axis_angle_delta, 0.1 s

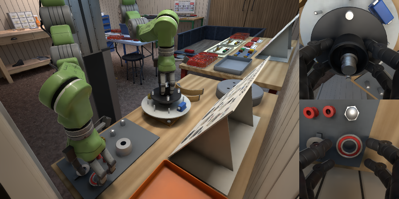R 518 -425 47, -1 0 -100, 98 18 -1, 49, tips 19 -33 147, 18 33 146, -18 32 146, -18 -32 147. L 484 -21 121, -1 0 -100, 68 -73 -1, 44, tips 20 30 146, 18 -31 146, -18 -30 146, -18 29 146. Base. Camera 828 -533 450, -55 65 -53, 78 63 -5

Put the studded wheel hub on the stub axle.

right position: 0.0 0.0 0.1; rotation: -0.87 -0.49 -0.07 0.1; gripper: 4.9; thumb: 0.0 0.0 0.0; index: 0.0 0.1 0.0; middle: 0.0 0.0 0.0; ring: 0.0 0.0 0.0
left position: -0.1 0.1 1.1; gripper: 5.9; thumb: -0.1 0.9 0.1; index: 0.0 -0.8 0.0; middle: 0.0 -0.9 0.0; ring: 0.0 1.0 0.1
base: 0.0 0.0 0.0
